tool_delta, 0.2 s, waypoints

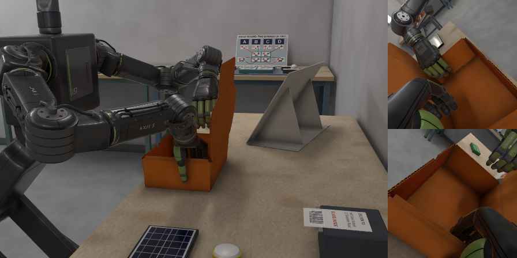R -30 395 1029, 0 100 0, 23 0 97, 23, tips 15 29 123, 21 66 125, 4 67 125, -12 65 121, -27 65 109. L 18 307 1257, 4 100 -3, 23 2 97, 37, tips 15 -21 124, 21 -73 125, 4 -72 125, -13 -72 122, -27 -74 110. Base. Camera 434, -1 25 97, 100 2 0

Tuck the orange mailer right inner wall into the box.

R500500501500500500485t501516495i500489497m500497499r500498500l500500500 L519454495504490500500t500500500i500500500m500500500r501499500l500499500 B500500500
